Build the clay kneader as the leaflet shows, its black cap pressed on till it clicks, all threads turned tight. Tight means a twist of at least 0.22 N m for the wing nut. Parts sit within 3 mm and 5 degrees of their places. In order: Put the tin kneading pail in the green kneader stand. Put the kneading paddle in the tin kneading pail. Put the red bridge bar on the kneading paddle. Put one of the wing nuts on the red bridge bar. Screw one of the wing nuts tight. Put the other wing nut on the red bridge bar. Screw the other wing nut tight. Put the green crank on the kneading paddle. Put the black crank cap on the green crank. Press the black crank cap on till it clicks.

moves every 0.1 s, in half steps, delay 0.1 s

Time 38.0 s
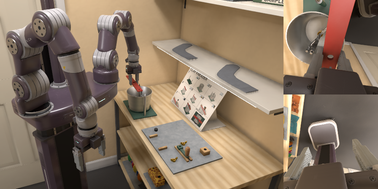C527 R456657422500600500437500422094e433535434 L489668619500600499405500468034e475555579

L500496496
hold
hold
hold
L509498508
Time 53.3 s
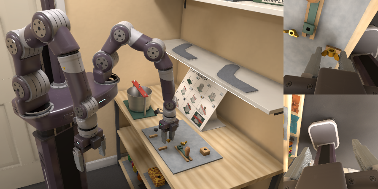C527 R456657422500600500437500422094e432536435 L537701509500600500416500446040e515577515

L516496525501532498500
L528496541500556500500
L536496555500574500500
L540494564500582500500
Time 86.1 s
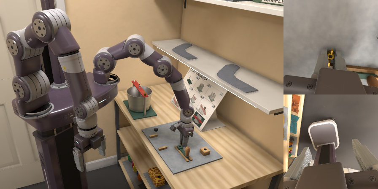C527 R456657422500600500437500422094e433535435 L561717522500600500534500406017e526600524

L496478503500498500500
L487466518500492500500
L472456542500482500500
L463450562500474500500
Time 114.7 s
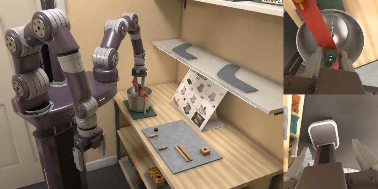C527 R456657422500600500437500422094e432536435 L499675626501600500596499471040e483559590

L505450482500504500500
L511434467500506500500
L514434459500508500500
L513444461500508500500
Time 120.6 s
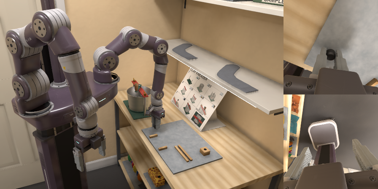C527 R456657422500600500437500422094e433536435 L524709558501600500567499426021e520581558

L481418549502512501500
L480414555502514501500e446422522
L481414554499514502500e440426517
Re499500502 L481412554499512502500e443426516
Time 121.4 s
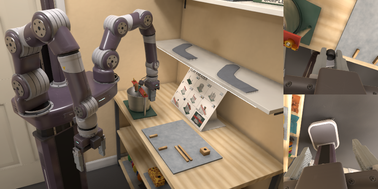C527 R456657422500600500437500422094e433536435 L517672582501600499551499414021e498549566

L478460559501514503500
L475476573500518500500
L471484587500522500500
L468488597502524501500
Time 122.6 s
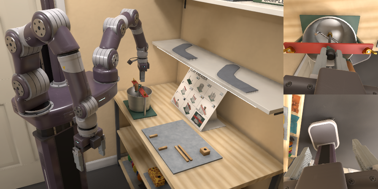C527 R456657422500600500437500422094e433536435 L503666627500600499515499401021e484555586

L501504498
hold
hold
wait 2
L489500496
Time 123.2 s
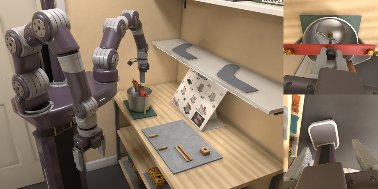C527 R456657422500600500437500422094e433536435 L503667627500600500515500401021e484556587

L478502494
L476504493
L481508494
L490512497
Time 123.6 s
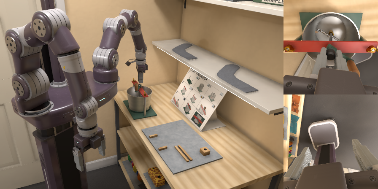C527 R456657422500600500437500422094e433536435 L499668626500600500515500401021e482555587

L497516498
L498514499
L498512499
hold
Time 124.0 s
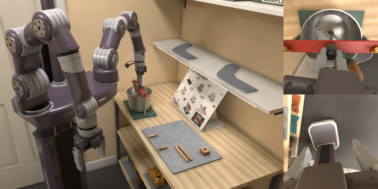C527 R456657422500600500437500422094e433536435 L498671626500600500515500401021e482558588

hold
L499504497
hold
L499504497500500500511
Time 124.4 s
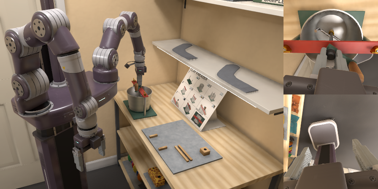C527 R456657422500600500437500422094e433536435 L498671626500600500515500401021e482558588

hold
hold
hold
L497494496
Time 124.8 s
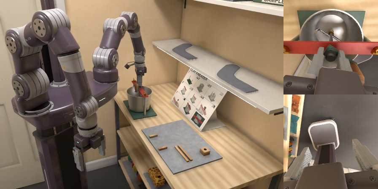C527 R456657422500600500437500422094e433536435 L498672626500600500515500401032e482558588

L497484498
L498476499
L498474499
L498478499
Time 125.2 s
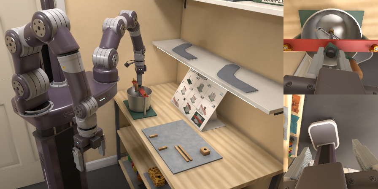C527 R456657422500600500437500422094e433536435 L498668626500600500515500401032e482555587

L498488499
hold
hold
L499498497
L499498497500500500468
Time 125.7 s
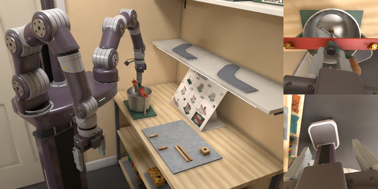C527 R456657422500600500437500422094e433536435 L498667626500600500515500401032e481554587

hold
hold
hold
hold
L498504499
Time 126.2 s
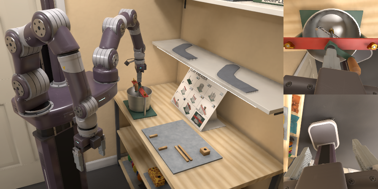C527 R456657422500600500437500422094e433536435 L498667626500600500515500401000e481554587

L498510499
L499516497
L499518497
L497526496
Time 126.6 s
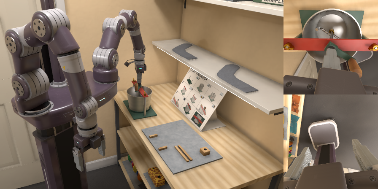C527 R456657422500600500437500422094e433536435 L498668626500600500515500401000e482556587

L499530497
L500520496
L500508496
L499498497
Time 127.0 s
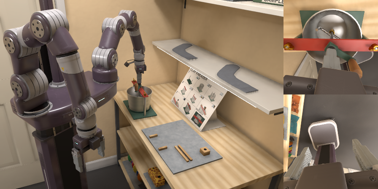C527 R456657421501600500437500422094e433536435 L498668626500600500515500401000e482556587

L499492497500500500500
L499490497
hold
hold
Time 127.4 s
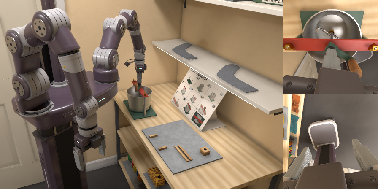C527 R456657422500600500437500422094e432536435 L498668626500600500515500401000e481555587

hold
hold
hold
hold
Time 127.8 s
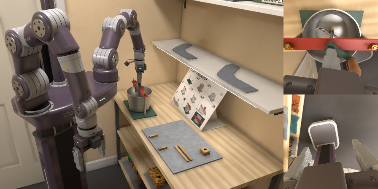C527 R456657422500600500437500422094e433536435 L498667626500600500515500401000e481555587

L499498497
hold
hold
L499498497500500500534
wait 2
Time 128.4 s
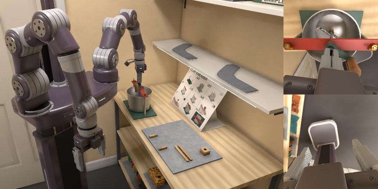C527 R456657422500600500437500422094e433536435 L498667626500600500515500401034e482555587

hold
L498500499
L498508499
L499516497
L501518498
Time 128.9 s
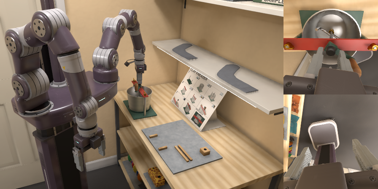C527 R456657422500600500437500422094e433536435 L498669626500600500515500401034e482556587

L500514500
hold
hold
L499498497
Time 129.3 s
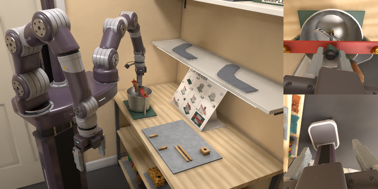C527 R456657422500600500437500422094e433536435 L498672626500600500515500401034e482558588

hold
L499498497500500500466
hold
hold
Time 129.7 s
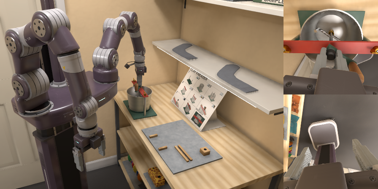C527 R456657422500600500437500422094e433536435 L498672626500600500515500401021e482558588

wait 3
L498494499
L498490499497500501500
L498486499
L499488497497500501500
hold
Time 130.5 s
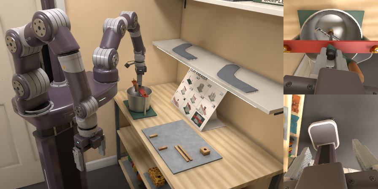C527 R456657422500600500437500422094e432536435 L498670626500600499515499401021e482557588

L499492497
hold
hold
hold
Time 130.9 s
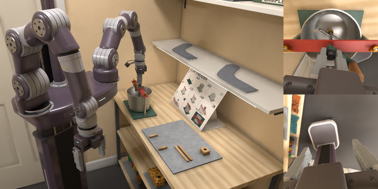C527 R456657422500600500437500422094e433536435 L498670626500600498515498401021e482557588

hold
hold
L497496496
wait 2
L499500497
L499504497
L497504496
L497504496
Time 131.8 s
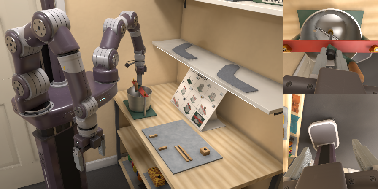C527 R456657422500600500437500422094e433536435 L498671626500600498515498401021e482558588

hold
hold
hold
L499498497500500500529
hold
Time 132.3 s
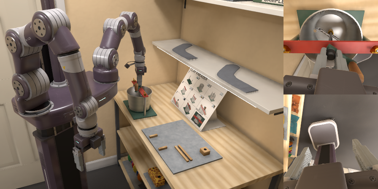C527 R456657422500600500437500422094e433536435 L498672626500600499515499401021e482558588

hold
hold
L499492497
L499480497
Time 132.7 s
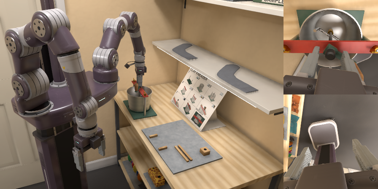C527 R456657422500600500437500422094e433536435 L498671626500600498515498401050e482558588

L497460496
L496436491
L492424482
L488422473
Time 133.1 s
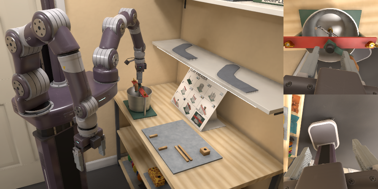C527 R456657422500600500437500422094e433536435 L498661625500600499515499401050e480548583

L485428469
L486440467
L490456474497500501500
L494472483
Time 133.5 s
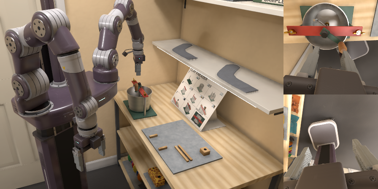C527 R456657422500600500437500422094e433536435 L495647618500600499515499401050e477538574

L494486490
hold
hold
L499498497
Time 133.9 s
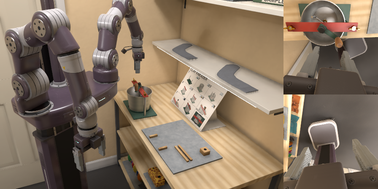C527 R456657422500600500437500422094e433536435 L494644617500600498515498401050e476537573

hold
hold
hold
hold
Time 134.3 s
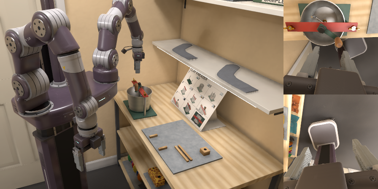C527 R456657422500600500437500422094e433536435 L494644617500600498515498401050e476536573

hold
hold
hold
hold
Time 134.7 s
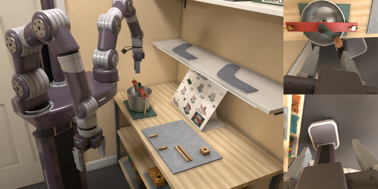C527 R456657422500600500437500422094e433536435 L494644617500600498515498401050e476537573

done
